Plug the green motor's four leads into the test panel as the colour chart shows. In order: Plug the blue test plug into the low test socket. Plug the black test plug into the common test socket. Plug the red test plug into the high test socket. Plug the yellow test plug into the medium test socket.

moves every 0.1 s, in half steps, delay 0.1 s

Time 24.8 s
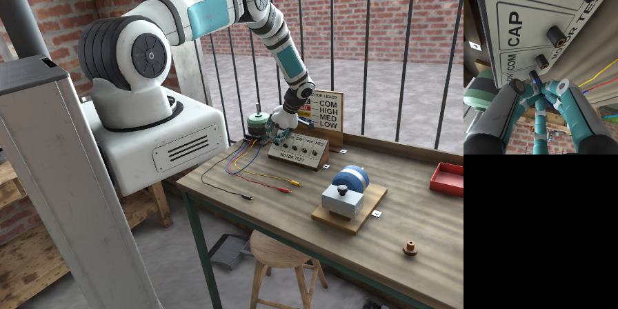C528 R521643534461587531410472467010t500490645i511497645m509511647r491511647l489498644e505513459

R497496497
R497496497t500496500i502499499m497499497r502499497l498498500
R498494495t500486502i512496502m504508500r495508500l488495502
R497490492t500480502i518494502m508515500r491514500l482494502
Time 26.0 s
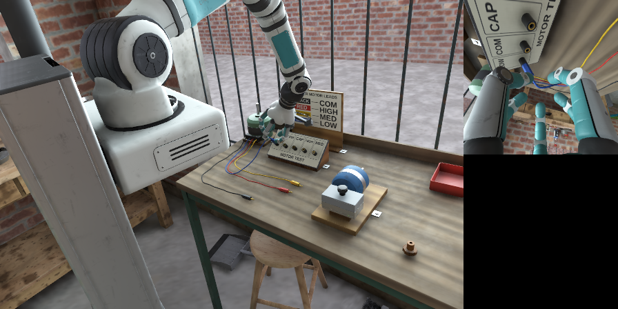C528 R516633523467586538406472481048t500468646i530490647m519526647r481526647l470490647e503493455

R461494435493546486500
R457498435484542482500
R454500436475540478500
R455502438470536474500
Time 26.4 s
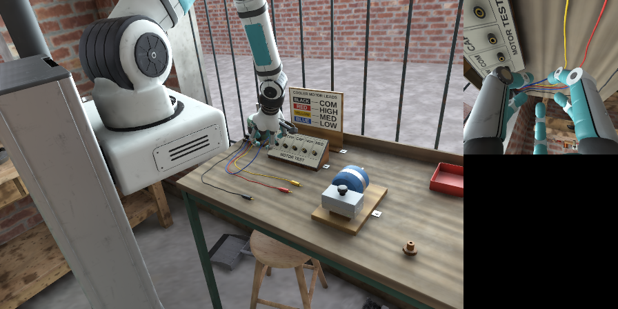C528 R508633509492593535402485515048t500468646i530490647m519526647r481526647l470490647e493480454

R458506442471532472500
R467508455477524477500
R480506471488514484500
R487504481494508489500
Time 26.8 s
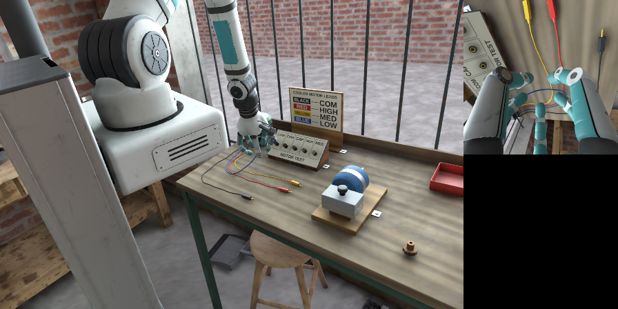C528 R502634500513597519406506534048t500468646i530490647m519526647r481526647l470490647e482476458

R488504482496506489500
R487504481497506488500
R487504481494506489500
R487504481494506489500
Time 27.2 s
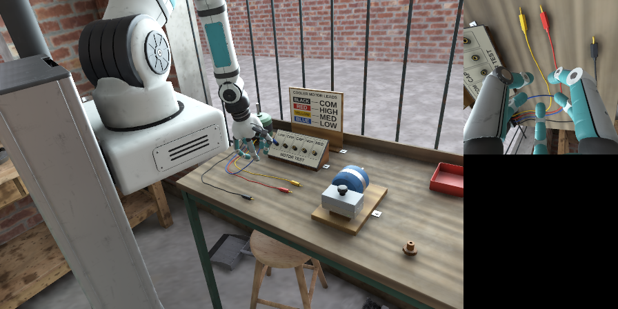C528 R500635496522597514409515538048t500468646i530490647m519526647r481526647l470490647e477477460

R488504482494508489500
R485506476491510485500
R472516455480516471500
R461524439470522460500
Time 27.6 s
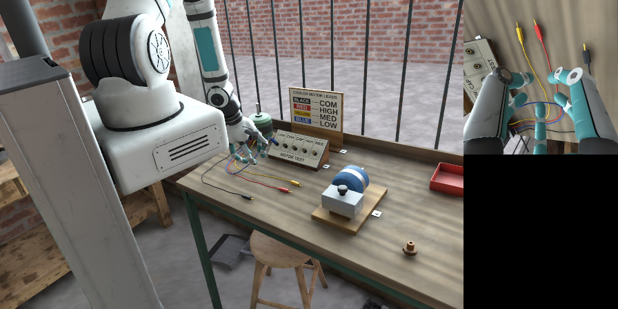C528 R497637490536593503415531543048t500468646i530490647m519526647r481526647l470490647e469480464

R459526440464526462500
R461530445464528473500
R468538453466530483500
R477544463472530490500
